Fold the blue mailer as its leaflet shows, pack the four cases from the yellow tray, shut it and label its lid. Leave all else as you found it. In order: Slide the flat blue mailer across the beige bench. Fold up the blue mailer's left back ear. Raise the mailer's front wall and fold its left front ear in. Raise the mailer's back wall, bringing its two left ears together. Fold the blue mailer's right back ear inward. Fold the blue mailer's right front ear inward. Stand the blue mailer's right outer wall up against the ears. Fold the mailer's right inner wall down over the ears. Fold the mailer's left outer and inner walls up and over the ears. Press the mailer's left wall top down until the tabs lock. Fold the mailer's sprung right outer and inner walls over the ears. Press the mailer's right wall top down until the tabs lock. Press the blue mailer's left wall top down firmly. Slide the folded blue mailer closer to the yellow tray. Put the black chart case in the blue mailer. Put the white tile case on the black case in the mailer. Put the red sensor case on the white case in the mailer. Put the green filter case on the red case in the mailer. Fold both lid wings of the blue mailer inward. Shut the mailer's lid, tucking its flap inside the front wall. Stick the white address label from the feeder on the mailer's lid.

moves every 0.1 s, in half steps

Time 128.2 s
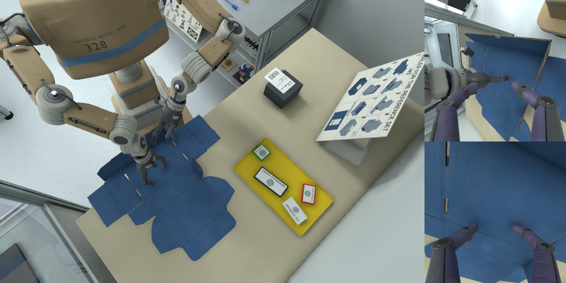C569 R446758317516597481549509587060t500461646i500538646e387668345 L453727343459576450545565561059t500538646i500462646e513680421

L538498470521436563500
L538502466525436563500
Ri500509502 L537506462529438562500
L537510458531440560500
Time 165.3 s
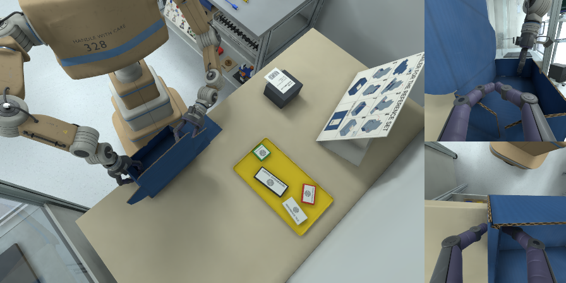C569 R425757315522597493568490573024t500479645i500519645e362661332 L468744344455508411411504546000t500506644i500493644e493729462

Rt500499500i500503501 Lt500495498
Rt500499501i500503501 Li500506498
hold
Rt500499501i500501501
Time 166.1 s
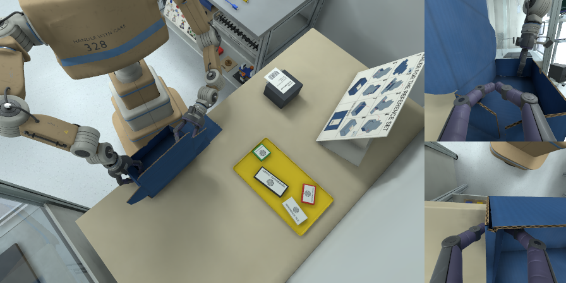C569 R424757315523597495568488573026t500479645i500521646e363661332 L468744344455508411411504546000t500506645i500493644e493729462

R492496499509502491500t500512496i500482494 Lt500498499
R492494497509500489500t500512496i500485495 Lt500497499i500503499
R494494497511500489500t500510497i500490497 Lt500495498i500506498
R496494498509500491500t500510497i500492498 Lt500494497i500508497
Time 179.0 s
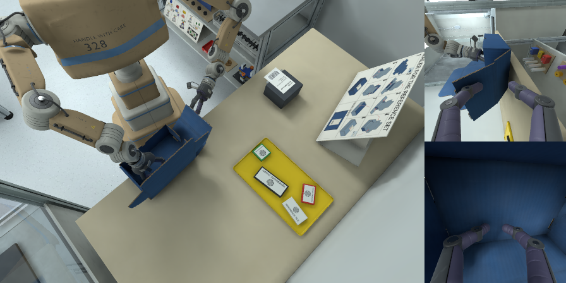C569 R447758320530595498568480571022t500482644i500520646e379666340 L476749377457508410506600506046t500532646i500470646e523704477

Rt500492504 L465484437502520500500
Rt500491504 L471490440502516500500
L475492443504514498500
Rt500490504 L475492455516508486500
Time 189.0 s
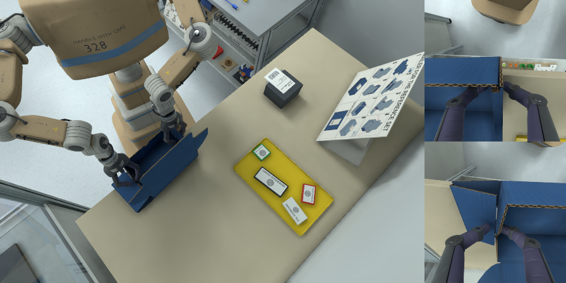C569 R425750309529592473568500573012t500484645i500513645e355664330 L463757356510598481568507573025t500520646i500479647e491668403

Rt500494501i500507501
R500488504t500488501i500512501 L502498502t500496500i500505500
R499466510t500484501i500513501 L506498503
R498446514t500485500 L507498505t500496500i500505500
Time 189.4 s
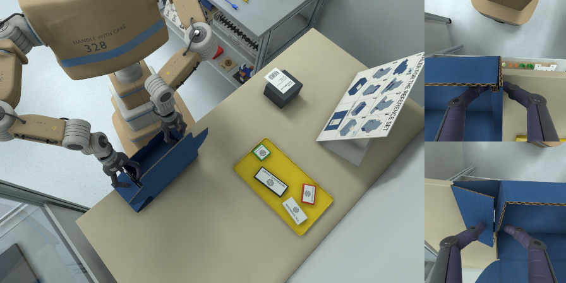C569 R425747309530592473568500573038t500471646i500526646e354662330 L464757356510598481568507573020t500519646i500482647e491668404

R498438516t500490500 L507498507t500502500i500505500
R493436521503504488500t500499500e468468498 L505498509i500505500
R482434536511512461500t500505500e400488494 L505498509i500505500
R469442545519520438500 Li500505500
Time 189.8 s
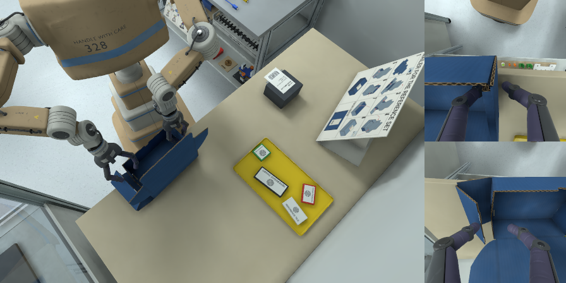C569 R424733314540588474570488570049t500465646i500531647e343656329 L465758357510598481568507573016t500520646i500487647e493668404

R453464539525524428500t500504500 Lt500499500i500502499
R444486528525524426500 L500498504t500493498i500509496
R445492520525524424500 Lt500487496i500516492
R444496518527528425500 Lt500484494i500521489
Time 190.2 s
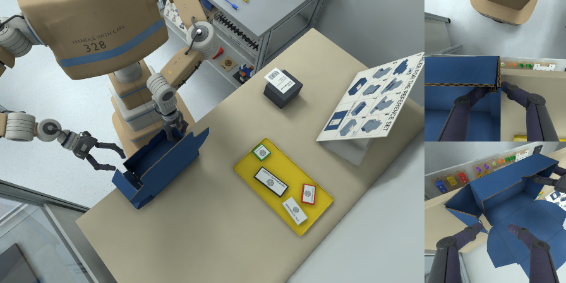C569 R414728321577560478562439550045t500469646i500531647e306671339 L465757357510598481568507573005t500516645i500494645e493668404

R446504512531530427500
R449514506537534428500 Lt500487495i500519490
R450524500542538430500
R454532499546540435500e508566517
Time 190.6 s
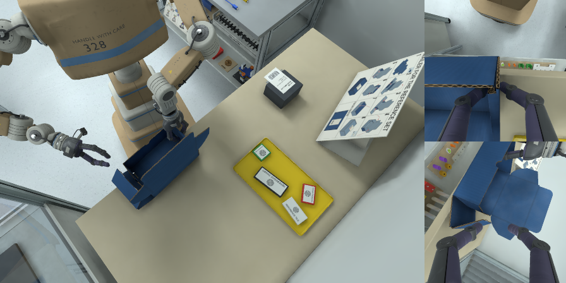C569 R403729322592523467529406514045t500469646i500531647e293682351 L465757357510598481568507573004t500514645i500494644e493668404

R460542497553540440500
R466548494559540443500
R469550492561540445500
R469550492563540445500
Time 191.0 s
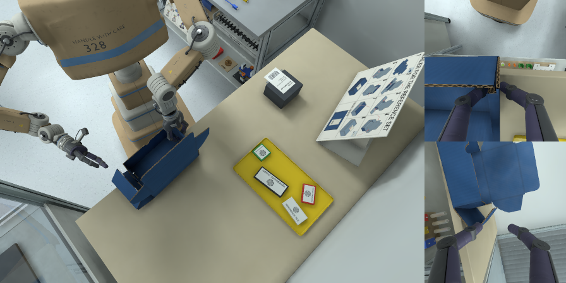C569 R395739320585504447485406468045t500469646i500531647e298698355 L465757357510598481568507573004t500514645i500494644e493668404

R471548493563540445500
R474542495554534454500
R486524498529520475500
hold
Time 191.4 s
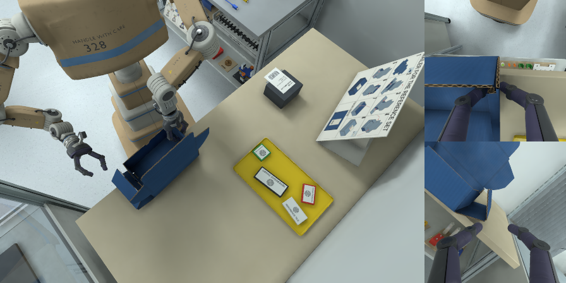C569 R390747317573503431451432446045t500469646i500531647e302708361 L465757357510598481568507573004t500514645i500494645e493668404

hold
hold
R523524473511504491500e531514490
R549548441522506484500
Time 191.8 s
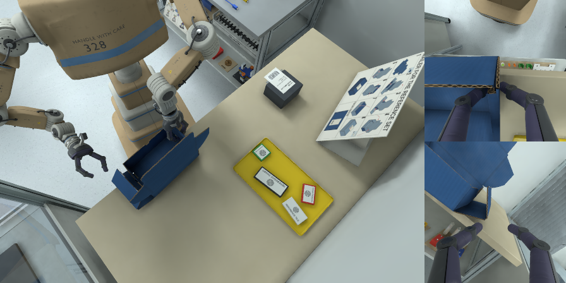C569 R390748317571503430448434445045t500469646i500531647e305710361 L465757357510598481568507573004t500514645i500494645e493668404

R567536427517504490500
R572512432504500500500
R556486466474492517500
R540468501444482530500e531498479
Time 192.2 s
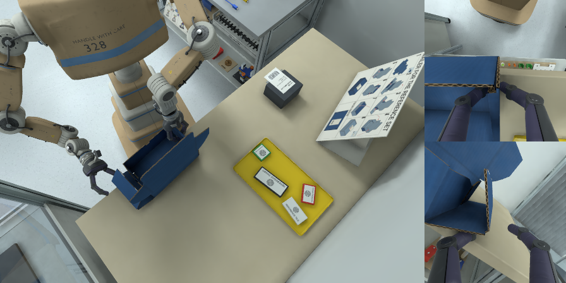C569 R405754302571503429445440442045t500469646i500531647e317715357 L465758357510598481568507573004t500514645i500494645e493668404

R534464520434474534500e521488476
R538468523431468538500e515480472
R541476527432468548500e506464462
R543482529431470556500e499448454
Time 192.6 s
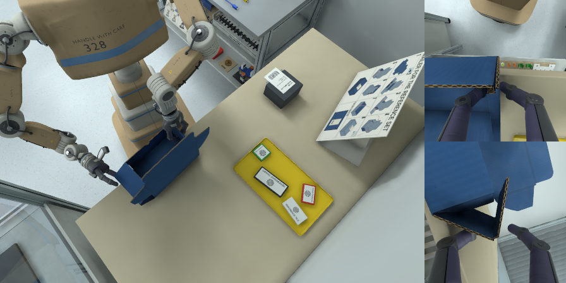C569 R415747307586494450482404480045t500469646i500531647e320710351 L465757357510598481568507573004t500514645i500494644e493668404

R541488531435466559500e496434449
R535494530443464560500e496424449
R527496525453464557500t500499500e498418451
R524498521461464556500
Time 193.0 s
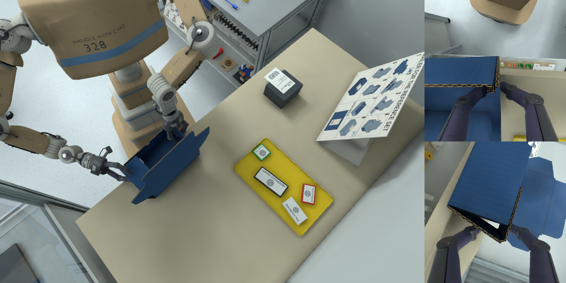C569 R422747312594513469520404521045t500469646i500531647e319694340 L465758357510598481568507573004t500515645i500494644e493668404

R518500516469466555500
R513498512478470552500
R505498505488482533500
R502498502496492514500
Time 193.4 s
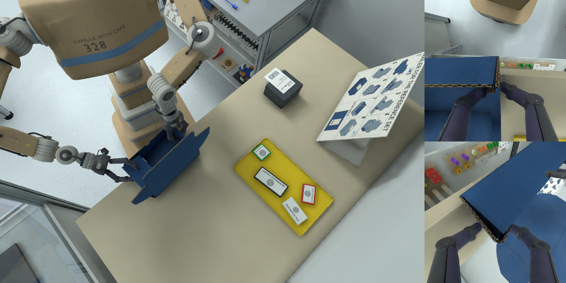C569 R425747315589542484545424548047t500467646i500531647e321680334 L465758357510598481568507573004t500515645i500494644e493668404

Rt500501500
hold
hold
R508498503497492512500t500512497i500482495
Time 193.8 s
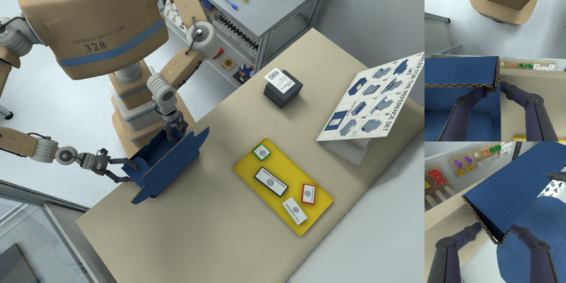C569 R425748315588545485546426549047t500467646i500531647e321679334 L465758357510598481568507573004t500515645i500494644e493668404

R514500502492480531500t500523493i500467488e534468484
R516502502491476545500t500530489i500460482e549446480 Lt500486494i500518491
R512504503492476549500i500467485e571438478
R511504505494478550500t500519494i500481493
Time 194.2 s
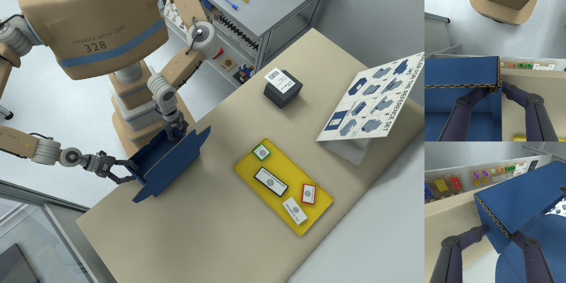C569 R426750315576565493555442560009t500482642i500509640e330669330 L465758357510598481568507573003t500515645i500495644e493668404

R511506505494482552500t500512498i500493500
R509510505496484550500t500507499i500501503
R509512505498486550500t500503500i500505503 L498496500498500500500
R509514505499490546500t500499501i500506502e611488513
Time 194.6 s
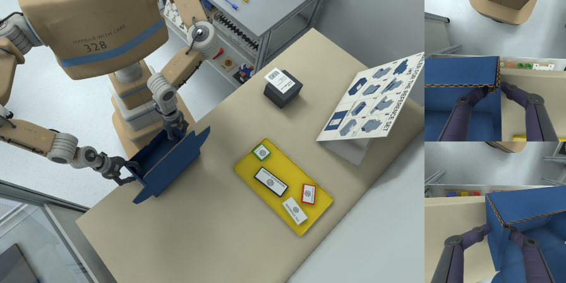C569 R426753314544590499564470571008t500485643i500510643e351658330 L466758357511598481568507573004t500515645i500495645e493668404

R509514507498494538500t500497502i500507502e594504519
R505514507493498527500t500490503i500513503e574502519 L496498502
R503514506488500519500t500489502i500512502e555504515
R502508504489500511500t500491501i500510501
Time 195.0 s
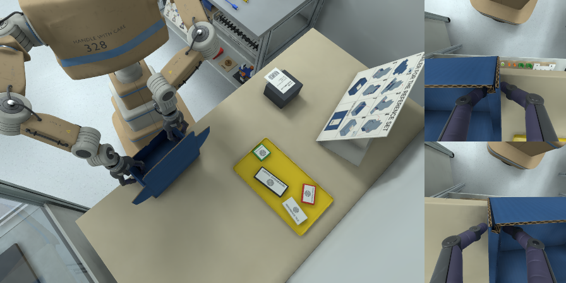C569 R427757315523597495567488573030t500476646i500522646e366658333 L465758357511598481568507573004t500515645i500495645e493668404

Rt500498500
hold
Rt500502500
hold
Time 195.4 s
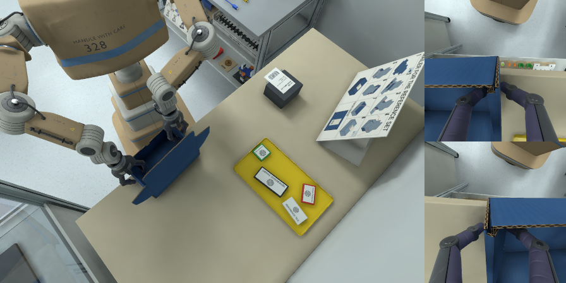C569 R427757315522597492567491574038t500474646i500528647e367658334 L465758357511598481568507573004t500515645i500495645e493668404

Rt500501500i500499500
Ri500498500
R498498502i500497500
hold
Ri500497500
Ri500496500
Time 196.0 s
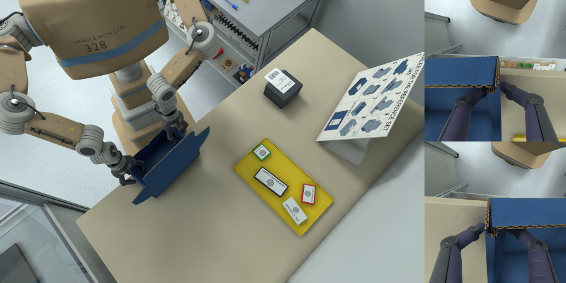C569 R427757315522597492567491574036t500474646i500527647e367658334 L465758357511598481568507573004t500515645i500494645e493668404

hold
hold
hold
R500496500504500496500t500505500 Lt500489495i500513493
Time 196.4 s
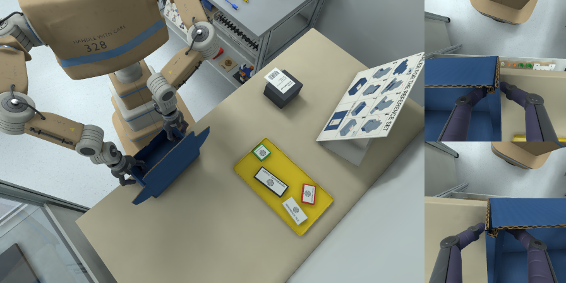C569 R427757315522597492567491574035t500474646i500526647e367658334 L465758357511598481568507573004t500515645i500494645e493668404

R500496496509498493500i500499500 Lt500496499i500505498
R498494496509498491500t500505500 L502496504t500501500i500499500
R496494498509500491500t500505500 L505496509500498500500t500504500i500498500
R494494497509500491500t500505500 L507498509t500505500i500496500
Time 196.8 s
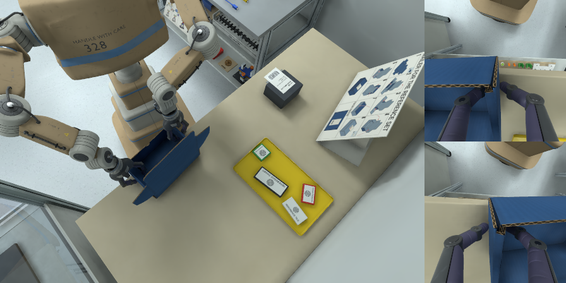C569 R427757314527596499566482573029t500481646i500527648e363660332 L466757358511598481568507573008t500516645i500491646e493668404

R494494497511500491500t500505500i500498499 L505496509500498500500t500505501i500490500
R496496498509500491500t500505500 L501486508500498500500t500501501i500490500
R496496498507500493500t500503500 L499474506i500490500e498474498
R496496500t500510495i500482494 L497460506i500496500e495458495
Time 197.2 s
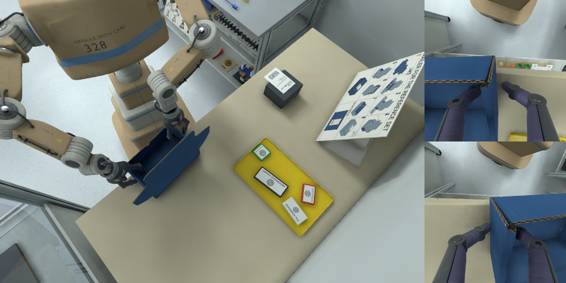C569 R426757313533594506564473572025t500485647i500527647e360661331 L466755359511598481567507574022t500520646i500480646e494665405

R498498502t500519490i500466486 L493446507i500500501e496448498
R500500504495500505500t500526485i500458478 L493436509e496442502
R501500506489500511500t500519489i500471485 L493432509i500502500e494440503
R503500506486500512500t500521488i500471484 L495438509e491442505
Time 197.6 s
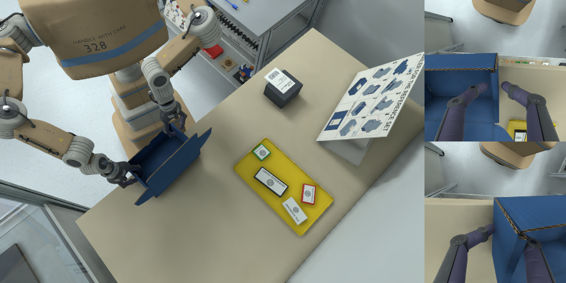C569 R426757313530595503565478573003t500493643i500513643e361661332 L465742360511597480567507574022t500519646i500480647e494652405

R502500504487500511500i500471485 L495450509e491446507
R502500504491500507500t500521488 L497470506
R500498504
hold
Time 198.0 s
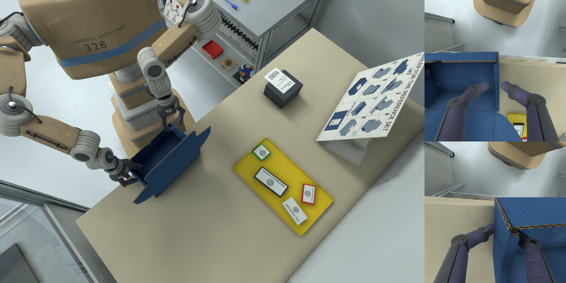C569 R426758313525597497566486574003t500494643i500513643e365660333 L464736361511598481567507574022t500519646i500481646e492645406

L500498502
hold
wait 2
R500494502
hold
